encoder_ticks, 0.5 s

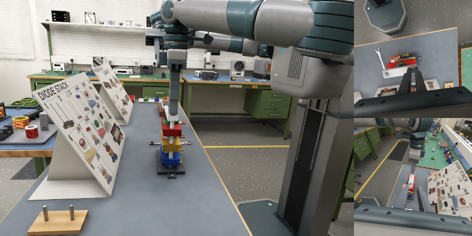R joints 93 35 -82 95 -63 54 -31, 655 8 313, 6 76 -64, 100 -9 0, 29. L joints 92 35 -83 90 -89 97 -134, 666 204 198, 1 -1 -100, 15 99 -1, 12. Torso joints 685. Camera 820 830 365, -25 -93 -29, -97 24 5
3110,2449,1113,3127,1329,2668,1698,29,3091,2448,1101,3070,1036,3152,523,12,685

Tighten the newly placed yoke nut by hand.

3110,2449,1113,3125,1330,2669,1697,29,3094,2445,1097,3067,1040,3155,685,27,684
